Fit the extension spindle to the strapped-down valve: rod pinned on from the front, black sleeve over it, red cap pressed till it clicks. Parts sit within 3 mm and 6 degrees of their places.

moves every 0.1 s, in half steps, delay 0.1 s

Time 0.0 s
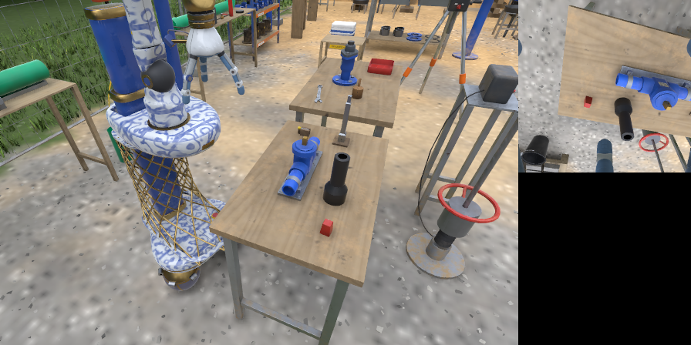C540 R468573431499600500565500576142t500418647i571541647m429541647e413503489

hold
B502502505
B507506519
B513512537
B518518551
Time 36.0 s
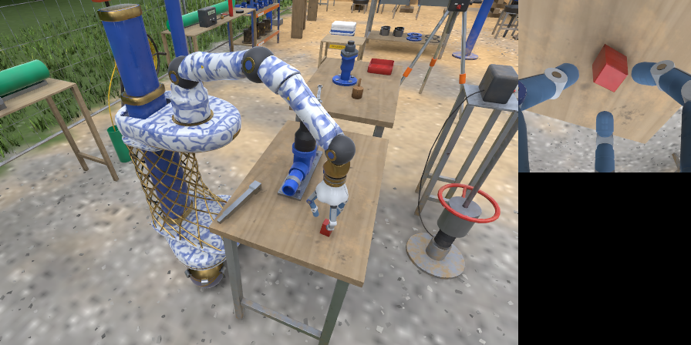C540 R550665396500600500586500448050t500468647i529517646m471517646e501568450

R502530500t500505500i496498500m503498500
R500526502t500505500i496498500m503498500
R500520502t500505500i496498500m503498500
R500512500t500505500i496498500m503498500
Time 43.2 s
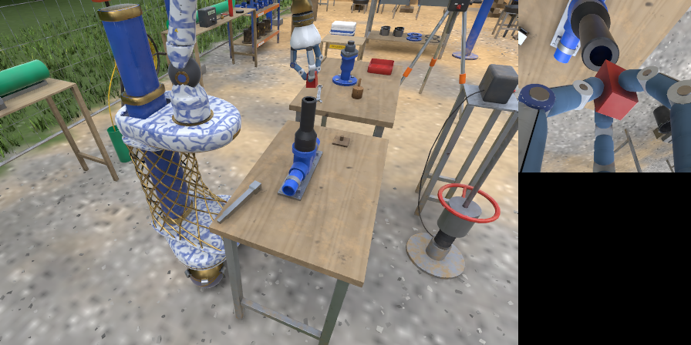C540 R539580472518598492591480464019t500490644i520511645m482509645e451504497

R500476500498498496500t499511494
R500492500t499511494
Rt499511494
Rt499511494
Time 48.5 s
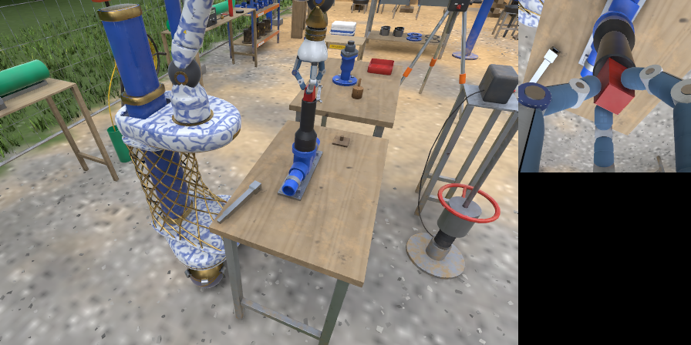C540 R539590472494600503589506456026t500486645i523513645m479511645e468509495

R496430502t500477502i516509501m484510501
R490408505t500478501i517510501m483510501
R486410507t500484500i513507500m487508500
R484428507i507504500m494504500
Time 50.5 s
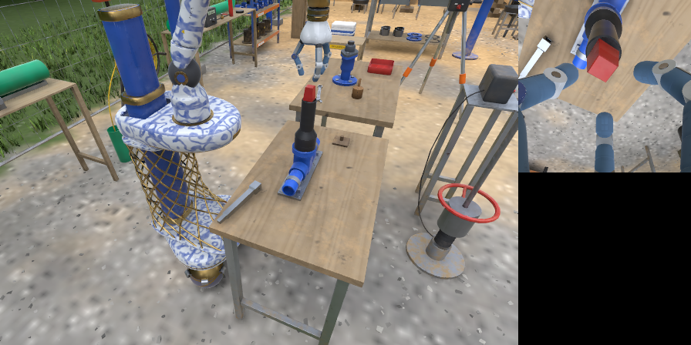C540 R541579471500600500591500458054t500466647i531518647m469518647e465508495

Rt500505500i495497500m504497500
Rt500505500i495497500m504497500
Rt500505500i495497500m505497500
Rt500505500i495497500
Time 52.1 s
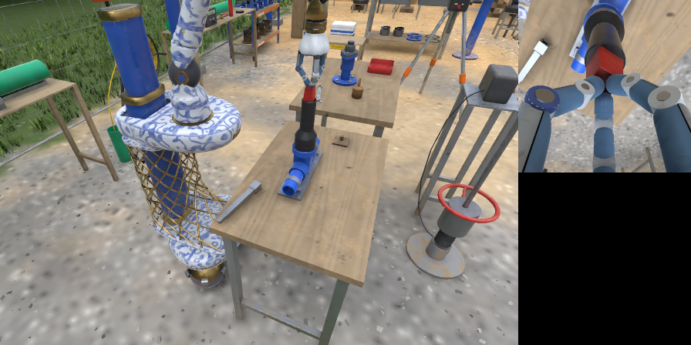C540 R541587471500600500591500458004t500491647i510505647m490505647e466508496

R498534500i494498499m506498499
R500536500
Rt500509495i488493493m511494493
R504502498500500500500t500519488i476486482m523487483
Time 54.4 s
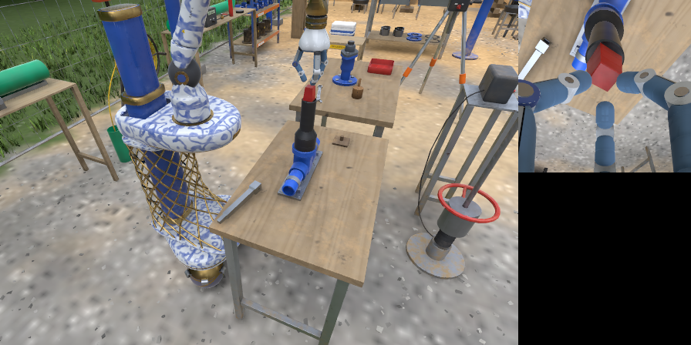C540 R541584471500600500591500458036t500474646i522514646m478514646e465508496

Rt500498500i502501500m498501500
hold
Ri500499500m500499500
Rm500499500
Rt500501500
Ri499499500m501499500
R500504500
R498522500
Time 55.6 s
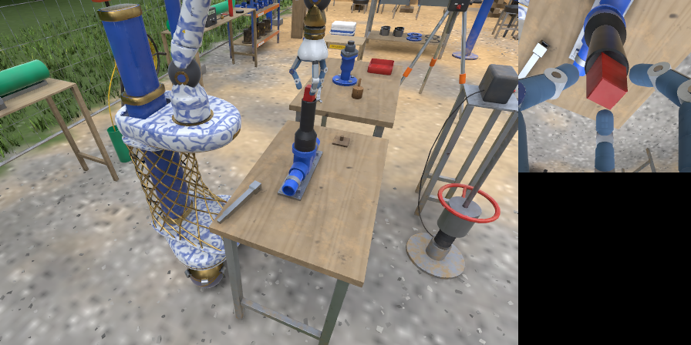C540 R540592471500600500591500458050t500466646i528517647m472517647e466508496

hold
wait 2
Rt500504501i495497500m504497500
hold
Rt500504500i495497500m505497500
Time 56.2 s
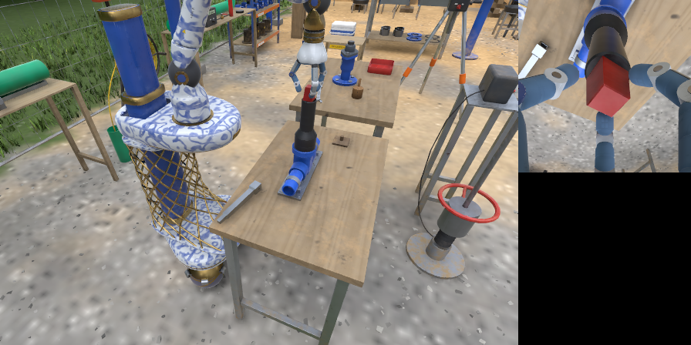C540 R540593471500600500591500458049t500467646i527516647m472516647e466509496

Rt500506500i495497500m505497500
Rt500506500i495497500m505498500
Rt500505500i495497500m505497500
Rt500506500i500499500m505497500
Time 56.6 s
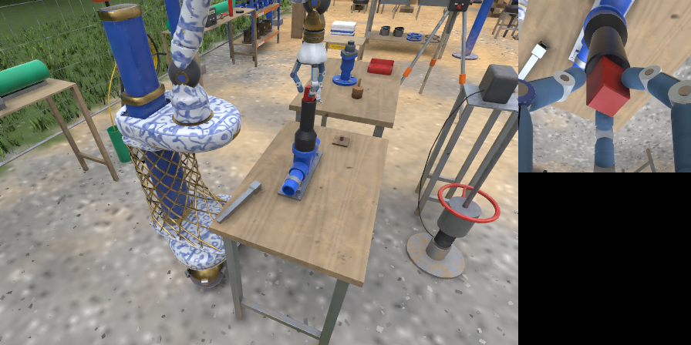C540 R540593471500600500591500458033t500475647i521513647m479512647e466509496

Rt500506500i500500499m501500500
Rt500506500m500501499
Rt500501499i497499499m502499499
Rt500509495i484491493m516491493
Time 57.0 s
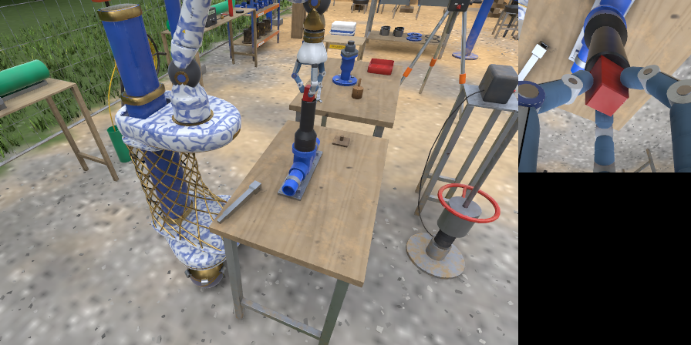C540 R540593471500600500591500458030t500480647i522512647m479512647e466508496

Rt500518490i473485485m527484484
Rt500518491
Ri474487485m525488485
Rt500517491i473487484m526489485
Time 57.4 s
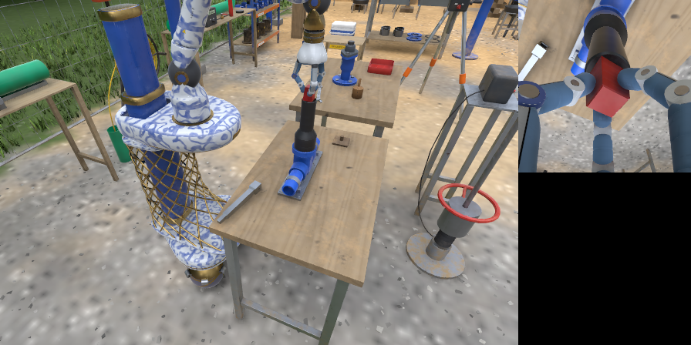C540 R540593471500600500591500458023t500483645i520510646m482508646e466509496

Rt500517491i473486484
Rt500518490i472485483m527489484
Ri472485482m528489483
Rt500519490i471485482m529489483
R500498500i470484481m529488482
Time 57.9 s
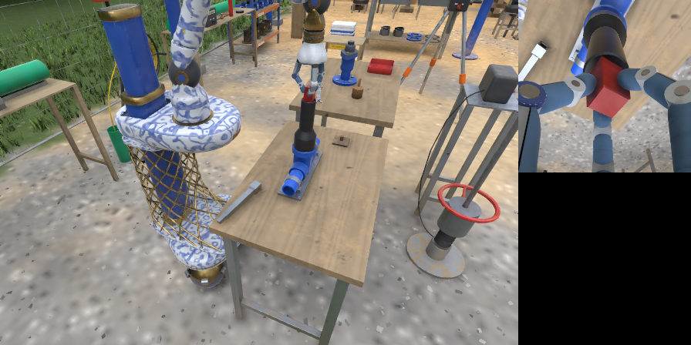C540 R540593471500600500591500458023t500483645i520510646m482508646e466509496

R500494500t500520489i469484480m530488481
Ri469484479
Ri468483479m531488480
Rt500520488i468483478m532487479
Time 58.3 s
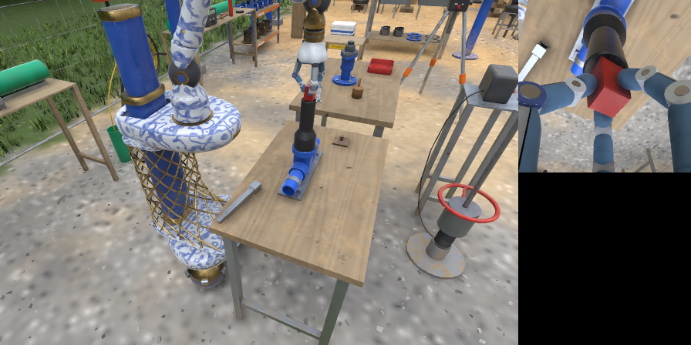C540 R540593471500600500591500458023t500484645i520510646m482508646e466508496

Rt500521488i467483477
Ri466483477m533487478
Ri465483476
Rt500521487i465483475m534486476
R500496500
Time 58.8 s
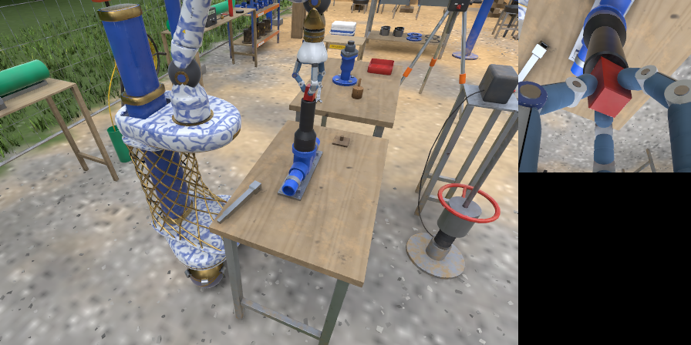C540 R540593471500600500591500458022t500484645i520510646m483509646e466508496

hold
hold
hold
R500500502t500511495i480490490m519492491
R500504502t500499500i499500500m501500500
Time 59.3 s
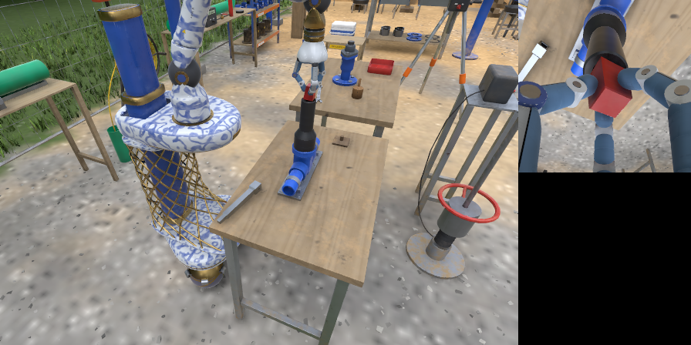C540 R540593471500600500591500458022t500485644i520510646m483509646e466508496

Ri501500500m499500500
Rt500499500i501501500m499501500
R500496498t500499499i501501499m499501499
R500490498t500498499i501501499m499501499
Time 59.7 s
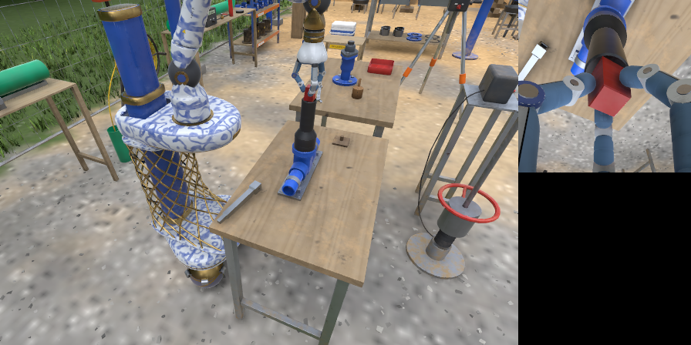C540 R540593471500600500591500458028t500482645i523511647m480510646e466508496

R500468500t500489501i506505500m493505500
R498442502t500483502i511509500m488508501
R492418504t500480502i514510500m485510501
R488404505t500480501i515509500m484510500
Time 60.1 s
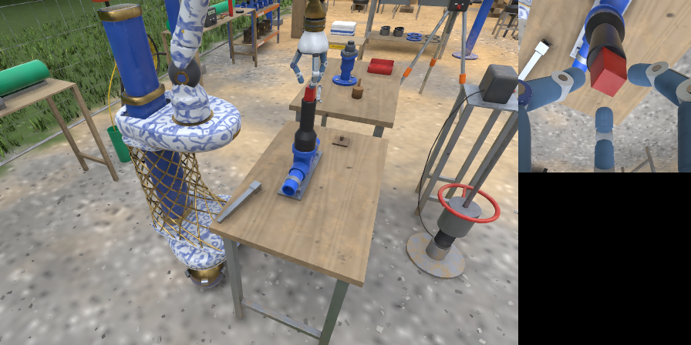C540 R540581472500600500591500458054t500466646i532519647m470517647e463507496

R486418507i509506500
R486440507502500502500i505503500
R490468503t500497500
hold
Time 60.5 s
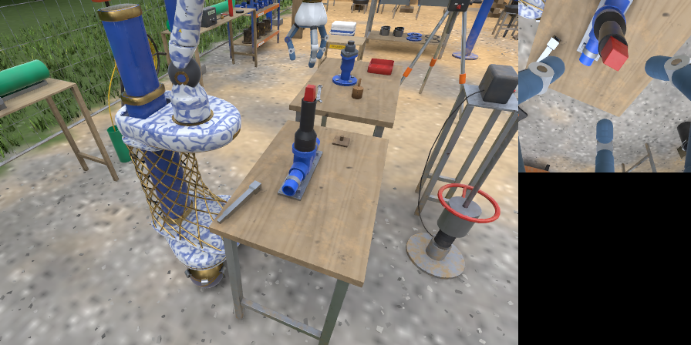C540 R537567473500600500591500458078t500453647i541524647m460524646e460506496

R500500500
hold
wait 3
R500502500
hold
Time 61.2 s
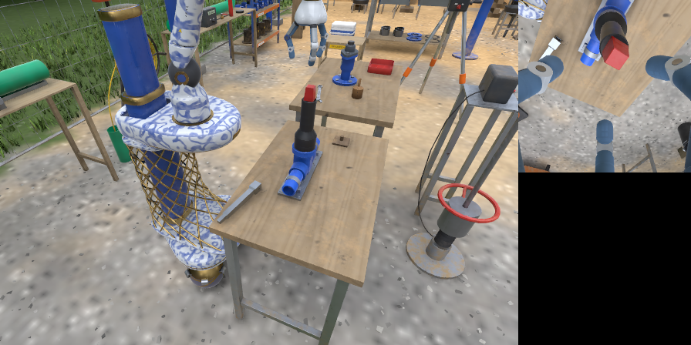C540 R537567473499600500591501458079t500452647i541524647m459524646e460506496

hold
hold
R506520498t500505500i496497500m504497500
R512542495500502500500
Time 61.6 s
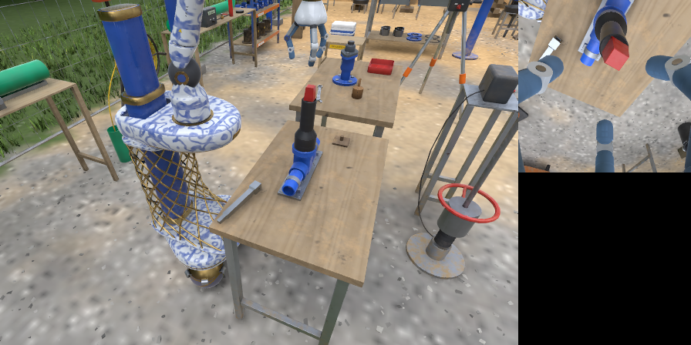C540 R537568473500600500591500458079t500452647i541524647m459524646e460506496

R516558493t500505500i496497500m504497500
R512566495500502500500t500505500i496498500m504498500
R508566496t500505500i495498500m504498500
R506560498t500505500i495498500m504498500
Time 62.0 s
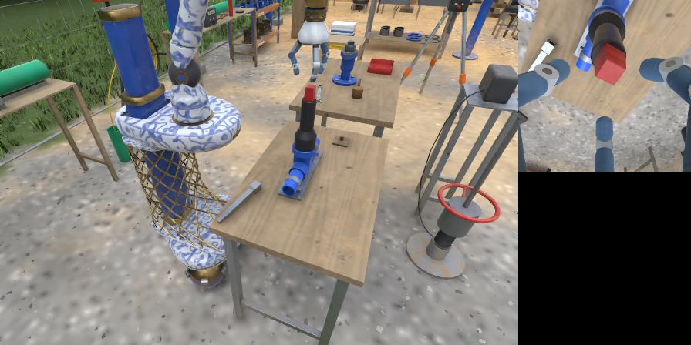C540 R540581472499600501590501457067t500459647i536521647m464521646e464508496

R504548498t500505500i496498500m504498500
R500538500t500505500i496497500m504498500
R498526500t500506500i496497500m504498500
R500516500t500505500i496497500m504498500
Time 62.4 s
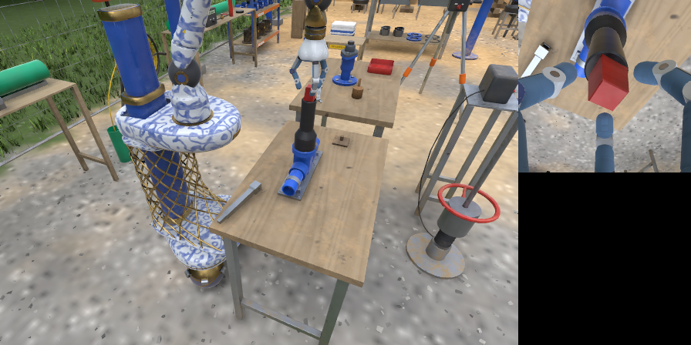C540 R540592472499600500590501457056t500465647i531518647m468518647e467509495

Rt500506500i495498500m504498500
Rt500505500i495498500m504498500
Rt500505500i495498500m504498500
Rt500505500i496497500m504497500
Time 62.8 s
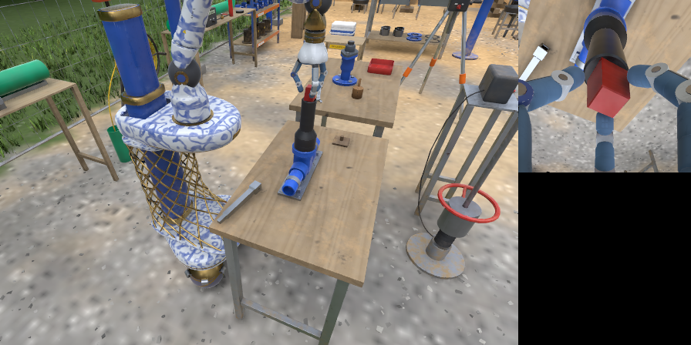C540 R540593471499600500590501457042t500473647i525515647m473516646e467509495

R500500500t500505500i496497500m504497500
Rt500505500i496497500m504497500
Rt500505500i495497500m504498500
Rt500505500i498499500m504498500
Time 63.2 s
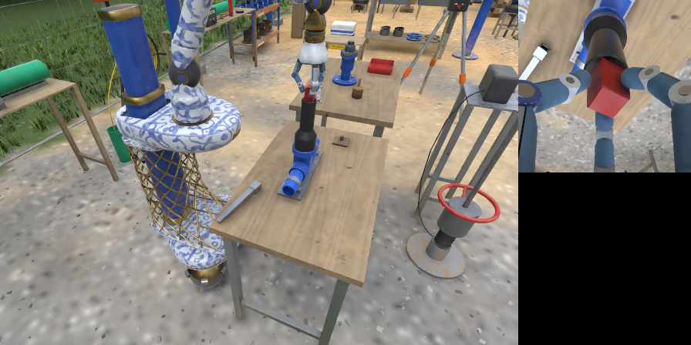C540 R540593472499600500590501457032t500478647i522512647m477513646e467509495

Rt500505500i500500499m504498500
Rt500505500m500501500
Rt500506497i491495496m507496497
Rt500514492i478488489m519489489
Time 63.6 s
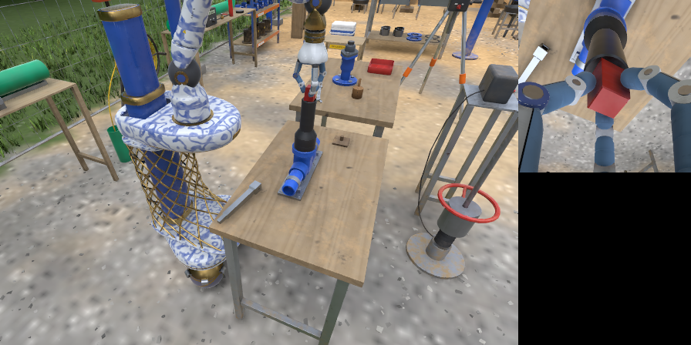C540 R540593472499600500590501457027t500484647i521512646m479512647e467509495

Rt500517490i473485485m525485485
Rm525487485
Rt500516491m526488485
Rt500517490i474487485
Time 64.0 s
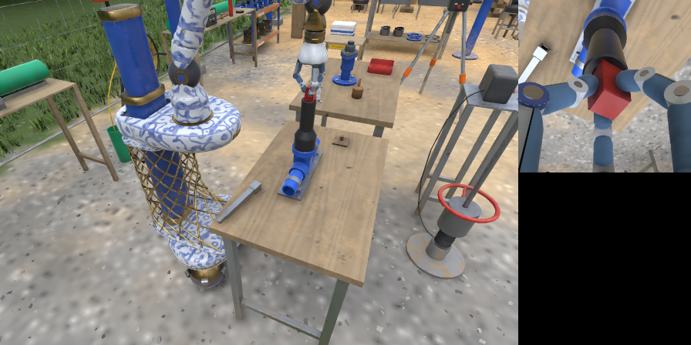C540 R540593471499600500590501457022t500485645i518510645m480509646e467509495

Rm527488484
Rt500518490i473487484
R500486502i472486483m528487483
R498464504t500518489i471486482m529487482
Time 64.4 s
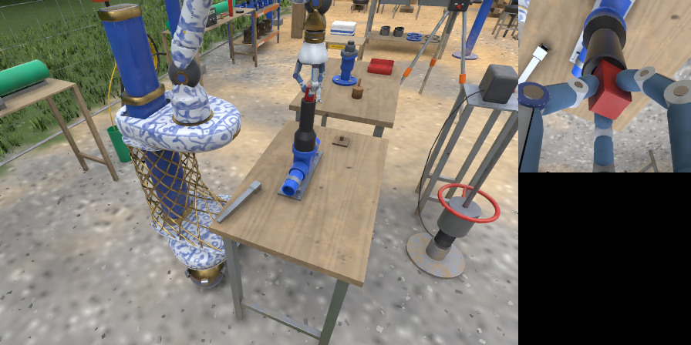C540 R540593472499600500590501457022t500486645i519510646m481510646e467509495

R493450518t500519489
R483450543t500520488i469485480m531486480
R478470565t500521487i467484478m533485478
R473500579m533485477
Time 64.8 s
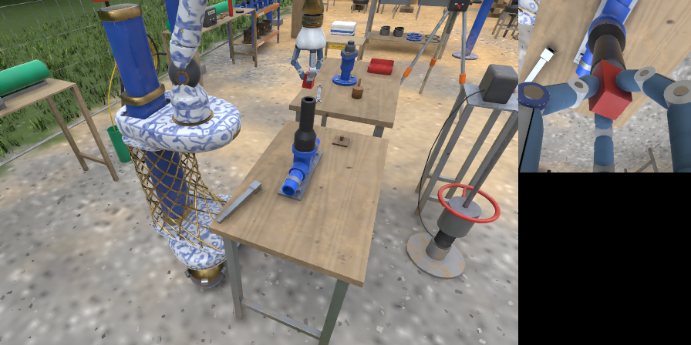C540 R538584478500600500590500457021t500486645i518510645m481510646e462507497

R473532579500502500500
R476560571
R478580561
R483590549
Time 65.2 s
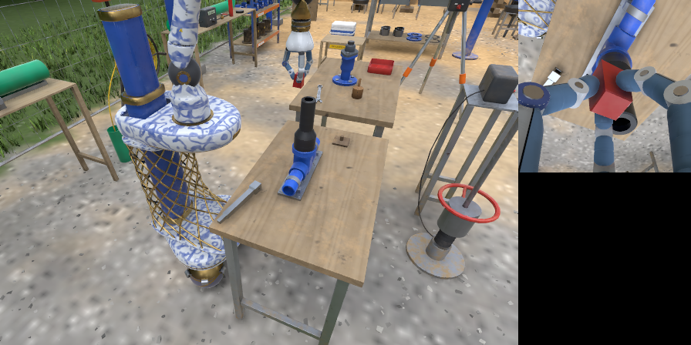C540 R532593494500600500590500456021t500486645i518510646m481510645e456505499

R486594539
R488596533i466485477m534485477
R490600527
R491600521
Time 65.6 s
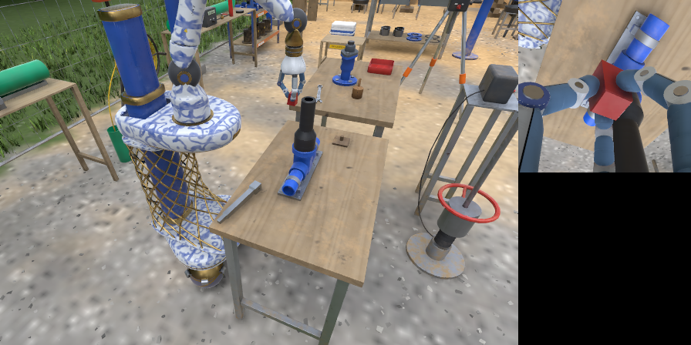C540 R529615503499600500590500457021t500487644i518510646m481510645e461507502

R493600520e557524521
R493600518
R495604516
R495604512
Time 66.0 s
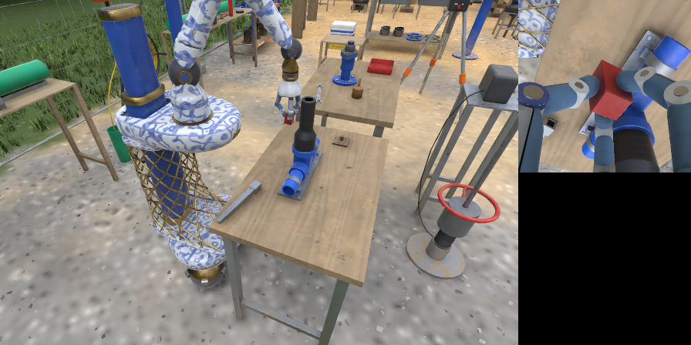C540 R528638508499600500590501457021t500487644i518510646m481510645e474512506

R495602510
R495600510t500520488i466485477m535486476
R496590508
R498570506
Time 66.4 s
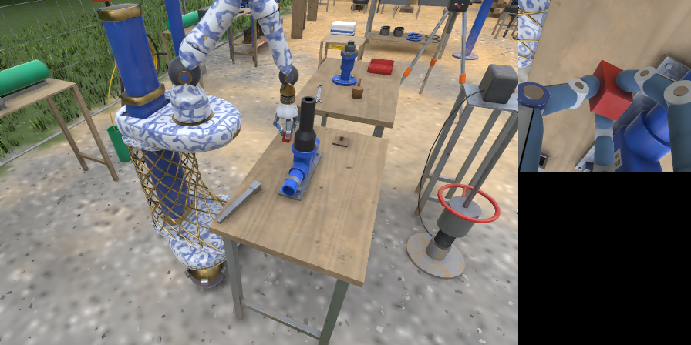C540 R527664510499600500590501457021t500487644i518510646m481511645e494527510

R500542504
R500516502
hold
Rt500519489i465485476
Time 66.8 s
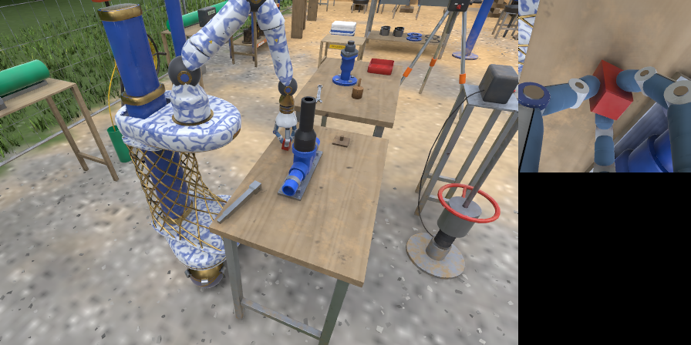C540 R527669511500600500590500457021t500487644i518510646m481511645e498531510

hold
R500502500
R500508500
R500514498
R500514498t500518489i465486476m536486475
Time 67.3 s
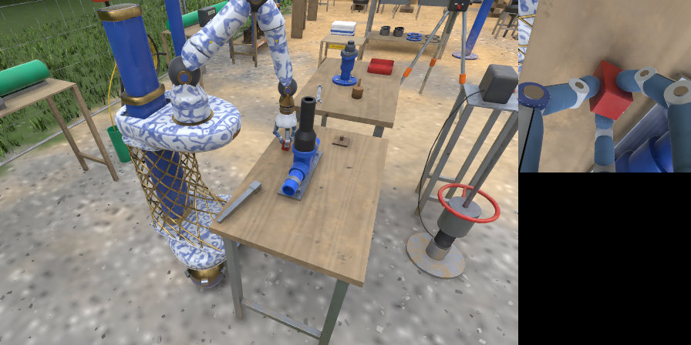C540 R527671511500600500590500457021t500487644i518510646m481511645e499533510

R498510500
hold
hold
R502502500
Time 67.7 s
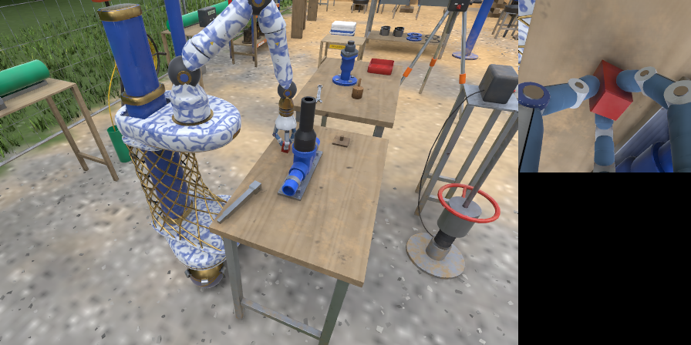C540 R526672511500600500590500457021t500487644i518510645m481511645e500533510

hold
Rt500509495i481492490m520492490
R502500502t500501500i499500500m501500500
Rt500499500i501500500m499500500
R500500500t500499500i501501500m499501500
